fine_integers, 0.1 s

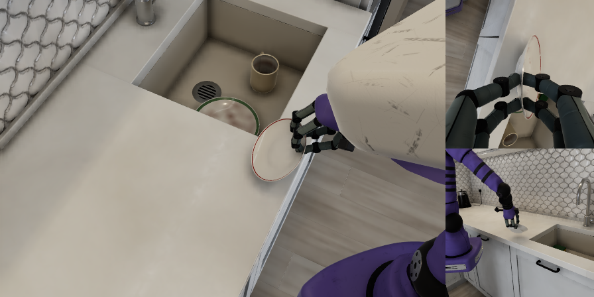R 393 87 314, 15 41 -90, 32 84 44, 0, tips 19 -5 142, 18 7 144, -18 8 144, -18 -4 142. Camera -34 414 1100, 50 -19 -85, -32 -95 2
39261,8653,31395,5383,29381,6781,0,1866,-515,14195,1842,724,14386,-1842,818,14393,-1842,-429,14177

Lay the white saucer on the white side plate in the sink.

39321,8721,31699,5365,29381,6836,45,1862,1122,13250,1842,-2308,12321,-1842,-2434,12110,-1842,2166,12587
